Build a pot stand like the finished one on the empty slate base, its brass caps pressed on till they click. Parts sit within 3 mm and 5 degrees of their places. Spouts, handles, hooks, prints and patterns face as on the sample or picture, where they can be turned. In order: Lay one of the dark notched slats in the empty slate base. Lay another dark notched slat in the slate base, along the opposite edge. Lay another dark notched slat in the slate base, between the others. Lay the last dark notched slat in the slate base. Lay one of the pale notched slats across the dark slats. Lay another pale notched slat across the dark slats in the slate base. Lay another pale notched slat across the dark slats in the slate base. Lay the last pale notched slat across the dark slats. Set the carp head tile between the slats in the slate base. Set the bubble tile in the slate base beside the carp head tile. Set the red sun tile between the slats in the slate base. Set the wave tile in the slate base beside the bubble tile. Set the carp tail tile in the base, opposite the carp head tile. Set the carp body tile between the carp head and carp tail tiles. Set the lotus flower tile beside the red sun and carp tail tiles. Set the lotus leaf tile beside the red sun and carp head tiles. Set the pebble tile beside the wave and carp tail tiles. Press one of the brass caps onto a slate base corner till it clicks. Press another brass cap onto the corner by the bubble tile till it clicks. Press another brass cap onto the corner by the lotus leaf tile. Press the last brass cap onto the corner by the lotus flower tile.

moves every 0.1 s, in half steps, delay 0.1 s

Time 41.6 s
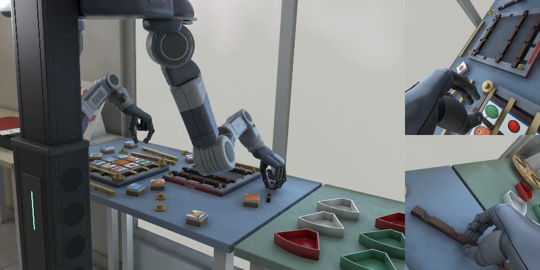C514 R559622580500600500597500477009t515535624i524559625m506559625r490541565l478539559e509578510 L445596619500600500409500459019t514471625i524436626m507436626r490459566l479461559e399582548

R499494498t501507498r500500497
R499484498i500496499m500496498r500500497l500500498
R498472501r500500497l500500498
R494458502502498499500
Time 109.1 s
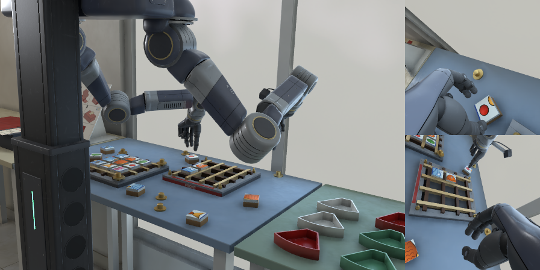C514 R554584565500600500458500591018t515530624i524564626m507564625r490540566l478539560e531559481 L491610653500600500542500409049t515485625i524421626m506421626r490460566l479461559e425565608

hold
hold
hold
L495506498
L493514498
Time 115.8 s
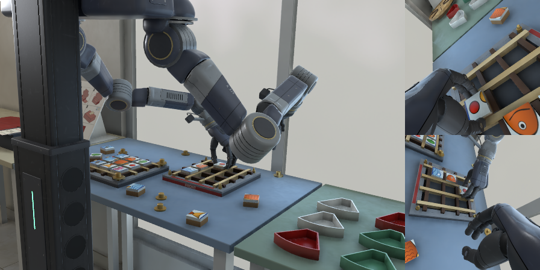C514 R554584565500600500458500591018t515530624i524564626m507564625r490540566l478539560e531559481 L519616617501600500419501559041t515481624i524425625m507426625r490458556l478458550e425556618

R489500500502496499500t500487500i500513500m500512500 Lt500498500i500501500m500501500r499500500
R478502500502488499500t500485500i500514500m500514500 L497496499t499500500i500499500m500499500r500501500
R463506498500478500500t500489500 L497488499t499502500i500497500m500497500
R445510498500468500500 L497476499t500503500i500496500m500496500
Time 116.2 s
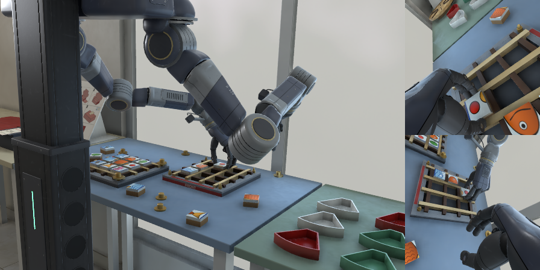C514 R552584565500600501455499589040t515520624i524575626m507574626r490540566l478539560e530560481 L520616617501600500419501559042t516483624i524425625m507425626r490457556l478458550e425556618

R426516499500454500500 L494456500e494484517
R409520497500444500500 L489440504t500502500m500498500r500501504l500502503
R402520498500440500500 L471432518499500503500l500501503
R400520498500438500500e509502522 L447434534r500503504l501502506
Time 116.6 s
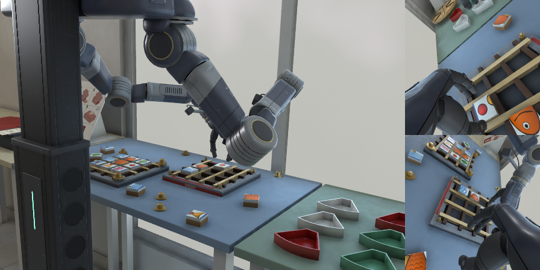C514 R534588565500600501424500565049t515515624i524578626m507579625r490540566l478539560e529562484 L518605617501600500419500559049t516485624i524421625m507421626r490459558l478459552e422553623

R400520498500436500500e512498525 L423452550r500501505l501501503
R400520497500438500500e511500534 L408474560
R400520497500438500500 L401488565r500499503l500500502
R400520497500438500500 L399496566498498501500r500500502l500500503e428508507
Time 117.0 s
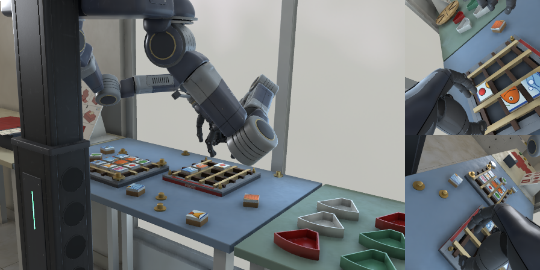C514 R512593564500600501402500521049t515515624i524578626m507579625r490540566l478539560e531562491 L501596629500600500419500559049t516486624i524421625m507421626r490460564l479460556e406554627

R400520498500438500500 L401498565r500500502l500500502e431502506
R402520498500438500500e528482571 L403500564l500500502
R402522498500438500500e528478581 L411500559
R402522498500440500500e506490592 L423500550
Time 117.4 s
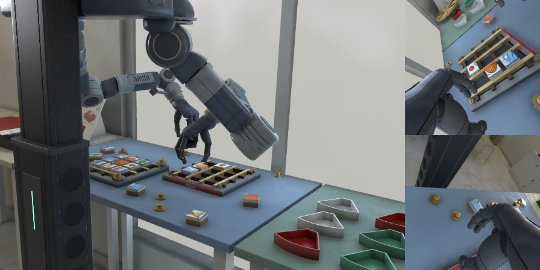C514 R490598564501600501404501473049t515515624i524578626m507579625r490540566l478539560e536560506 L479596644500600500419501558049t516486624i524421625m507421626r490460566l478461559e391555627

R402520496500440500500 L445498535501500502500
R402520496500438500500 L467498520
R402522496501438502500 L486500508
R404522497501440502500 L496498501
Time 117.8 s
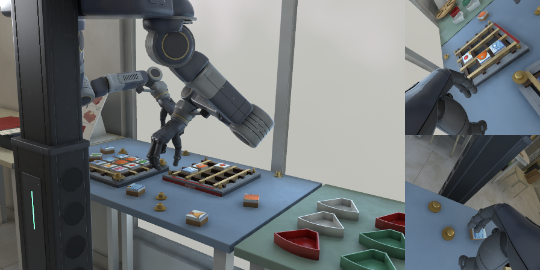C514 R468603564501600500427501431049t515515624i524578626m507579625r490540566l478539560e530560530 L468596651500600500419500558049t516486624i524421625m507421626r490460566l478461560e387554627

R414526495500446500500
R428526496500454500500
R454524497501470502500
R479522495501486502500
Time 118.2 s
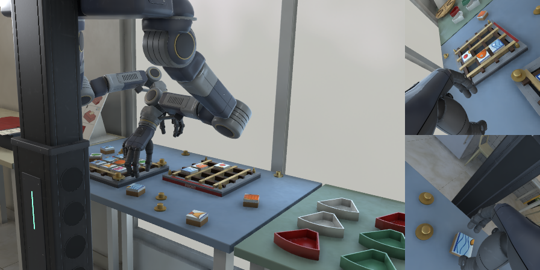C514 R452608564501600500456500410049t515515624i524578626m507579625r490540566l478539560e520560545 L468596652500600500419500558049t516486624i524421625m507421626r490460566l478461560e387554627

R494514496
hold
hold
hold
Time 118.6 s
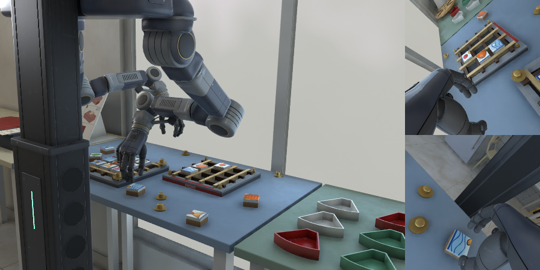C514 R449611563500600500462500407049t515515624i524578626m507579625r490540566l478539560e517560547 L468596651500600500419500558049t516486624i524421625m507421626r490460566l478461560e387554627

hold
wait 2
R503500497 L502498495
hold
hold
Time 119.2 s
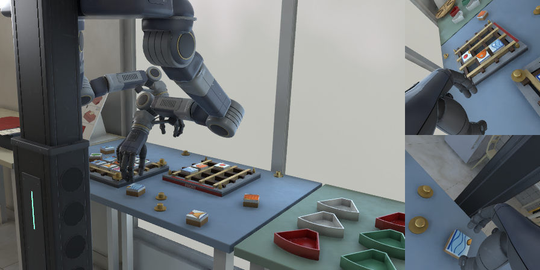C514 R449611563500600500462500408049t515515624i524578626m507579625r490540566l478539560e518560547 L468596651500600500419500558049t516486624i524421625m507421626r490460566l478461560e387554627

hold
R499506496
R499514496e501498502
R499520496
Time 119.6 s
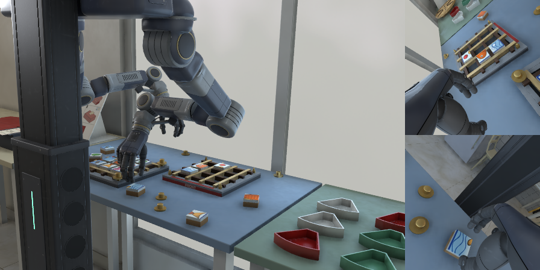C514 R449612563500600500462500408049t515515624i524578626m507579625r490540566l478539560e518560546 L469596651500600500419500558049t516486624i524421625m507421626r490460566l478461560e387554627

R501522497
R500524496
R499522498
R499516498
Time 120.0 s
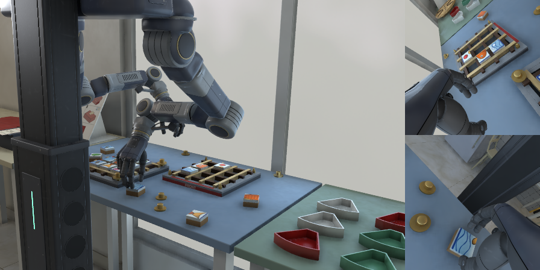C514 R449618563500600500462500408049t515515624i524578626m507579625r490540566l478539560e517561546 L469596651500600500419500558049t516486624i524421625m507421626r490460566l478461560e387554627

R501510497
hold
R499502498
R499500498
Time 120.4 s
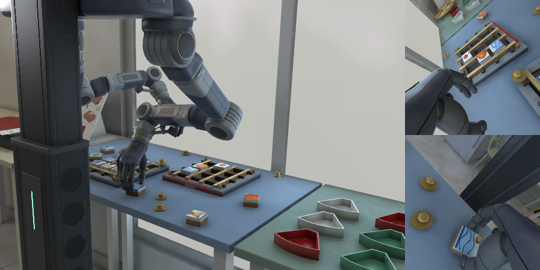C514 R449620563500600500462500408049t515515624i524578626m507579625r490540566l478539560e516562546 L469596651500600500419500558049t516486624i524421625m507421626r490460566l478461560e387554627

hold
Rt500506500i500495500m500495500
Ri500494500
Rt500506500i500494500m500495500
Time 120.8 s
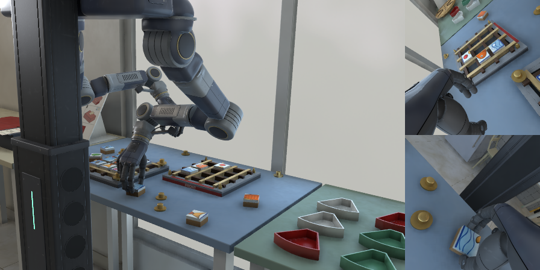C514 R449620563500600500462500408044t515517624i524576626m507576626r490540566l478539560e516562546 L469596651500600500419500558049t516486624i524421625m507421626r490460566l478461560e387554627

Rt500502500i500498500m500499500
Rt501506499i499497499m500498499r500500499l501501499
Rt501510499i499496499m499496499r500500497l501501497
R501498497
R501490497i500495499m500495499r500500497l501500497
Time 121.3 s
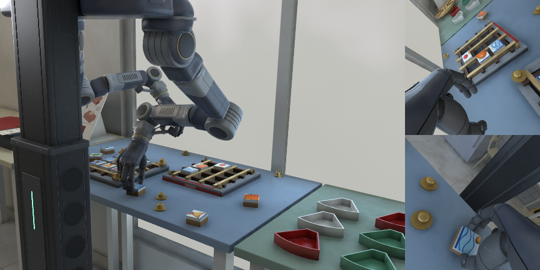C514 R449620563500600500462500408041t515519624i523574626m506575625r490540564l479540558e517562545 L469596651500600500419500558049t516486624i524421625m507421626r490460566l478461560e387554627

R501478497r500500497
R502460499500504500500l500500498
R508446503500510500500r500500497l500500498
R526444511500524500500
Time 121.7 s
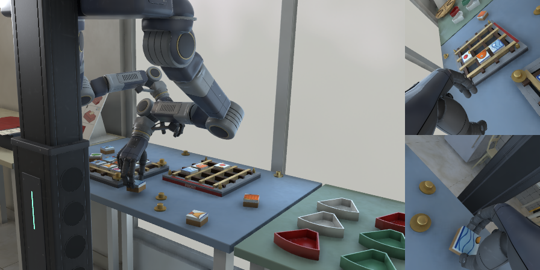C514 R449615563500600500461500408041t515519625i524574625m507574625r490540561l479540555e518561546 L469596651500600500419500558049t516486624i524421625m507421626r490460566l478461560e387554627

R545450521500542500500r500501497l500501498e544490465
R559468530500558500500
R569484537503566501500
R570494537504570500500r500501498l500501498
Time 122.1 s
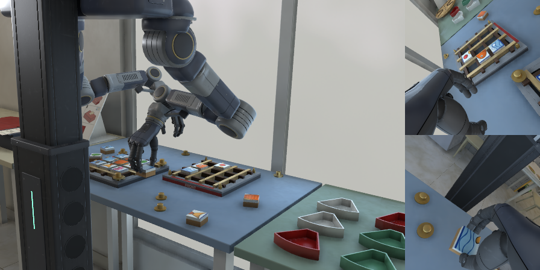C514 R460604569500600500430500428041t515519625i524574625m507574625r490541558l478541553e528560533 L469596651500600500419500558049t516486624i524421625m507421626r490460566l478461560e387554627

R570498537505570502500
R570500537506570504500e513514419
R572500536508570503500r500502499e506514422
R572500536508570503500e493518428
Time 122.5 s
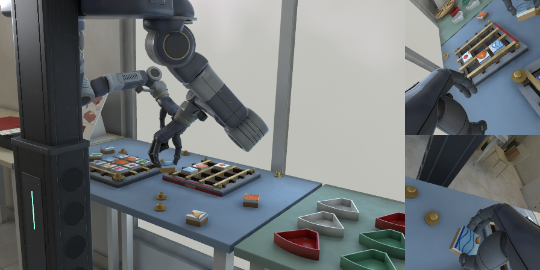C514 R474604577499600504405500469041t515519625i524574625m507574625r490541556l478541551e531563519 L469596651500600500419500558049t516486624i524421625m507421626r490460566l478461560e387554627

R570500537509570505500e482522434
R570500537509568507500e475522443
R568502536507566508500e468522452
R560510532506560509500e466522464
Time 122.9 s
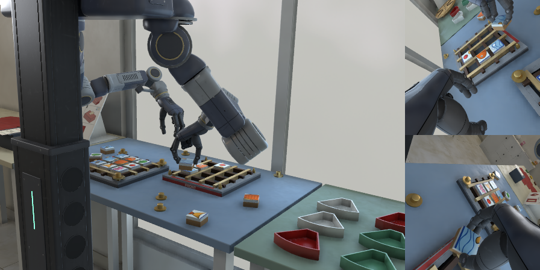C514 R490604586498599511403496523041t515519625i524574625m507574625r490543556l478541551e527568504 L469596651500600500419500558049t516486624i524421625m507421626r490460566l478461560e387554627

R549516526505550507500
R530520516504530505500
R513522506503514501500
R503514501
